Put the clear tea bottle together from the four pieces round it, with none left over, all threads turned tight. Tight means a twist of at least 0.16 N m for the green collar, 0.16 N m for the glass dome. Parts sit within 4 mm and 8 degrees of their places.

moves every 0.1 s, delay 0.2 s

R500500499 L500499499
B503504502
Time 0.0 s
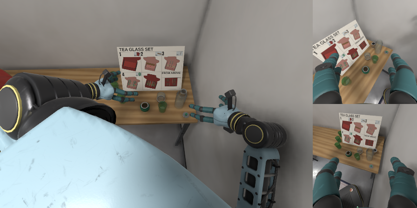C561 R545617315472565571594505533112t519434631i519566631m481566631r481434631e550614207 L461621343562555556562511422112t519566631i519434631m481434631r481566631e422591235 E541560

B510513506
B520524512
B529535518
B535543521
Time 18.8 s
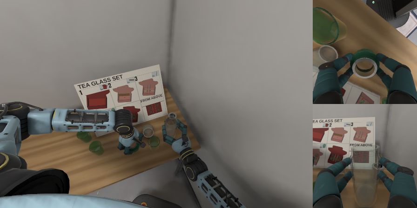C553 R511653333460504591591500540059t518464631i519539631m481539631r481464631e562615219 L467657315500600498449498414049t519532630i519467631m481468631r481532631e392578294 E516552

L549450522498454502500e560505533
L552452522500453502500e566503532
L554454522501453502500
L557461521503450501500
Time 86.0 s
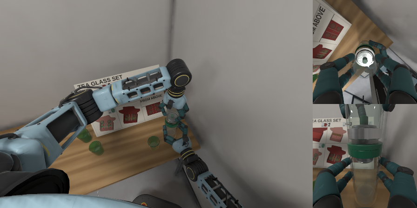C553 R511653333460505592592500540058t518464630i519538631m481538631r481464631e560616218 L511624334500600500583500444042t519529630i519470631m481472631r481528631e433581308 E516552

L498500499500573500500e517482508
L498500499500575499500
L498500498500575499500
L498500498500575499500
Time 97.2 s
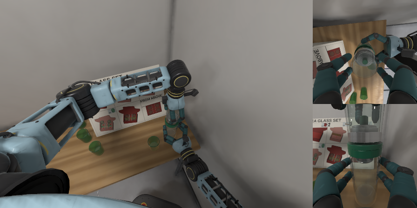C553 R511653332460505592592500540058t518464630i519538631m481538631r481464631e560616218 L511625334500600500545499411058t518537631i519463631m481463631r481537631e432578309 E516552

L498501498500457500500
L498501498500478500500t500495500i500505500m500505500r500495500
Lt500495500i500505500m500505500r500495500
Li500505500m500505500r500495500
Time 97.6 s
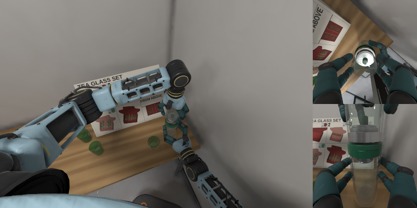C553 R511653332460505592592500540058t518464630i519538631m481538631r481464631e560616218 L511625334500600500587500451049t518533631i519467631m481467631r481533631e433582308 E516552

Lt500501500i500500499m500505500r500495500
Li500499500m500505500r500499500
Lt500494499i500509498m500508498r500492498
L498500499500504500500t500483497i500525494m500523493r500477493
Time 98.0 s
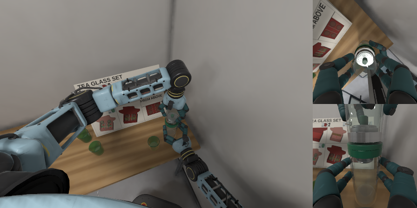C553 R511653332460505592592500540058t518464630i519538631m481538631r481464631e560616218 L511625334500600500588500453049t518533631i519468631m481471631r481530631e433582308 E516552

L498500499500523500500t500475492i500537486m500535485r500463485
L498500499501545500500t500474491i500539484m500537483r500462483
L498500499501561499500m500537483e517483508
L498500498500568499500t500476492
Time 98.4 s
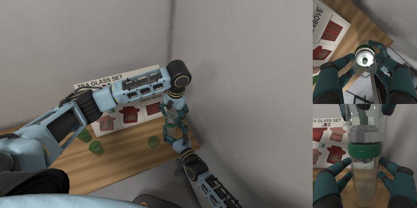C553 R511653332460505592592500540058t518464630i519538631m481538631r481464631e560616218 L511625334500600500576500435042t519529630i519470631m481473631r481527631e433581308 E516552

L498500499500570499500r500464484
L498500499500570500500i500539483
L498500498500570500500
L498500498499570500500
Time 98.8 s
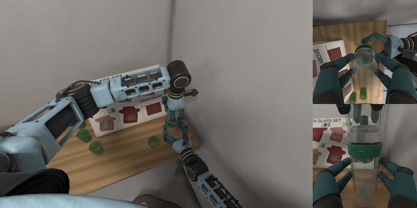C553 R511653332461505592592500539058t519464630i519538631m481538631r481464631e560616218 L511626334500600501505501400042t519529630i519470631m481473631r481527630e432577310 E516552

L498500498499570500500e520486505
L498500498499570500500
L497500498500570500500
L497501498500571500500
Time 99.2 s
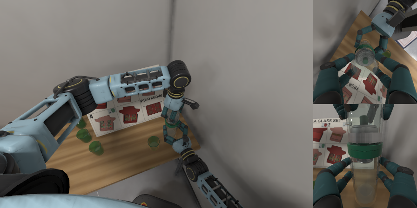C553 R511653332461504592592500539058t519464630i519538631m481538631r481464631e560616218 L511626334500600500430500428042t519529630i519470631m481473631r481527630e431573312 E516552

L497501498499571500500
L497500498499570500500
L497501499499570500500e523488504
L497501498500570501500
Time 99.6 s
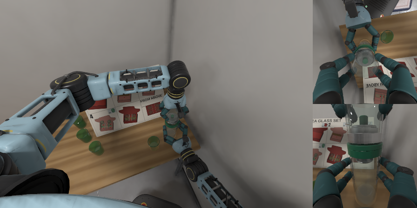C553 R511653332461504592592500540058t518463630i519538631m481538631r481464631e560616218 L511626334501600500400501503042t519529630i519470631m481473631r481527630e431570313 E516552

L497500498500570501500
L497500498500570501500
L497501498500570500500
L497501498500570500500
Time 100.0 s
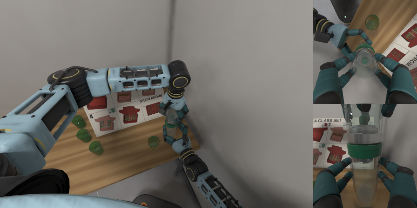C553 R511653332460504592592499540058t518463630i519538631m481538631r481464631e560616218 L511626334500600500434500576042t519529630i519470631m481473631r481527630e431567314 E516552

L497500498500571500500
L496500499500569501500
L497500499501562501500e522494501
L497500499501552500500
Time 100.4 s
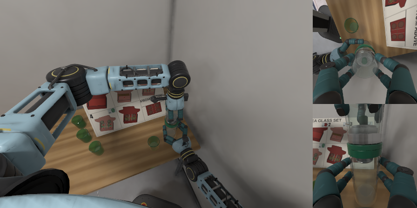C553 R511653332460505592592499540058t518463630i519538631m481538631r481464631e560616218 L511626334500600500511500599042t519529630i519471631m481473631r481527630e431565314 E516552

L497500498501540500500
L497500499500529500500
L497500499500518500500
Li501538483m501536484r501464484
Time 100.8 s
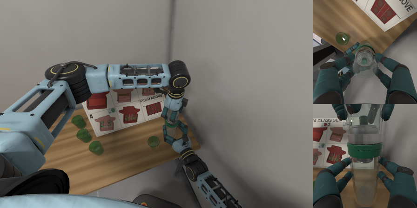C553 R511653332461505592592500539058t518463630i519538631m481538631r481464631e560616218 L511626334500600500559500580042t520529630i519471631m481473631r481527630e431563315 E516552

Li501538483m501536484r501464484
Li501539483m501536484r501464484
Lt498476492i501538483m501536484r501464484
Li502538483m502535484r502464484
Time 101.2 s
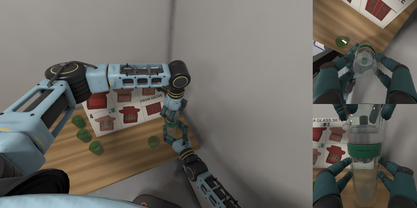C553 R511653333462505592592500538058t518463630i519538631m481538631r481464631e559616217 L511626334501600499565500576042t520529630i519471631m481474631r481527630e431563315 E516552

R499499499500500500500 Li502538483m502535484r502464484
Li502538483m502536484r502464484
Li502538483m502536484r502464484
L496500498i502538483m502536484r502464484
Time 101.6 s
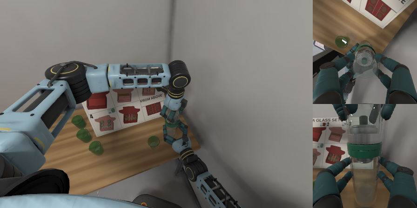C553 R512653333463505593593499537058t518463630i519538631m481538631r481464631e558616217 L511626334501600500565500576042t520529630i519471631m481474631r481527630e431563315 E516552

Rt500524495i500464489m500463490r500536488 Lt499478493i502535485m502533486r502467486
R498500498t500511499i500483498m500483498r500517497 L496500498501500501500t499490498i501517496m501516496r501484496
R497500497t500499500i500501500m500501500r500499500 L497500498501499501500t500501500i500499500m500499500r500501500
R497501497500498501500t500498500i500503500m500503500r500498500 Lt500502500i500497500m500497500r500502500
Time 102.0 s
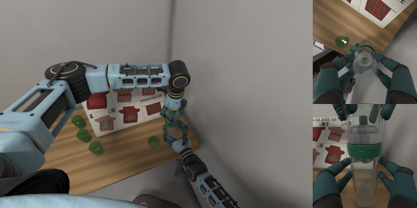C553 R512653333463505593593499537059t518463630i519538631m481538631r481463631e558616217 L511626334501600500565500576043t520529630i519470631m481473631r481528631e431563314 E516552

Rt500496500i500505500m500505500r500496500 L497500499500499500500t500504500i500496500m500496500r500504500
R497500496t500488500i500512500m500512500r500488500 L497493499500500500500t500509500i500491500m500488500r500510500
R498500494t500486500i500514500m500513500r500486500 L496482499t499510501m500488500r500512500
R502499487t500491500i500509500m500508500r500490500 L489470499500501500500t499506501i500495500m500492500r500511500
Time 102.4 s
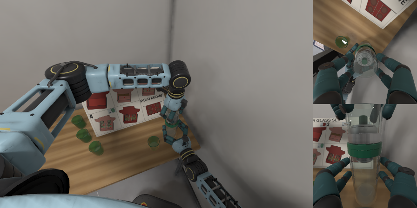C553 R511653332461505592592500539071t518457631i519544631m481544631r481458631e559616217 L511625334500600500564500577053t520535630i519466631m481468631r481533631e431563315 E516552

R506499477 L478462499499501501500t499501500m500497500r500504500
R512497464 L462465499r500499500
R517495452 L449474498t500499500
R517491451 L447486498
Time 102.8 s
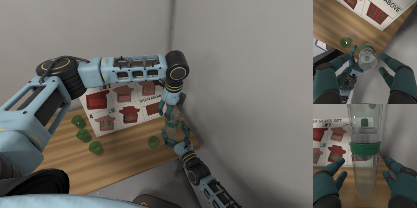C553 R514652326461505592592500539088t518448631i519552631m481552631r481448631e562615211 L505614334500600500565500576063t519540631i519461631m481460631r481542631e425559315 E516552

R514486458501499500500 L453493498500499499500
R508488473 L467498499
R503492487 L481500500
hold
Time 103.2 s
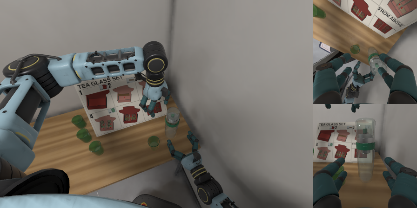C553 R520649313460505592592500540088t518448631i519552631m481552631r481448631e570611199 L490610334500600501564499577063t519540631i519461631m481460631r481540631e410557313 E516552

hold
hold
hold
R498500497
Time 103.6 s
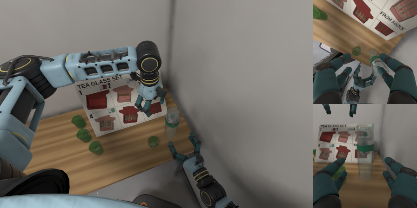C553 R520648311460505592592500540088t518448631i519552631m481552631r481448631e570611198 L489610334500600500564500577063t519540631i519461631m481460631r481540631e409557311 E516552

hold
hold
hold
L497501500
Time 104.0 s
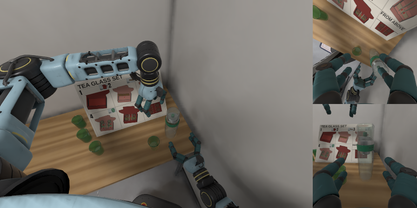C553 R520648311460505592592500540088t518448631i519552631m481552631r481448631e570611198 L489610334500600500564500577063t519540631i519461631m481460631r481540631e409557312 E516552

hold
hold
hold
hold
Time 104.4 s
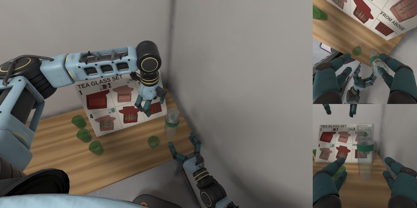C553 R520648311460505592592500540088t518448631i519552631m481552631r481448631e570611198 L489610334500600500564500577063t519540631i519461631m481460631r481540631e409557312 E516552

hold
hold
hold
hold
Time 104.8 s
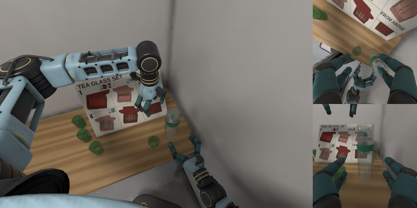C553 R520648311460505592592500540088t518448631i519552631m481552631r481448631e570611198 L489610334500600500564500577063t519540631i519461631m481460631r481540631e409557312 E516552

done
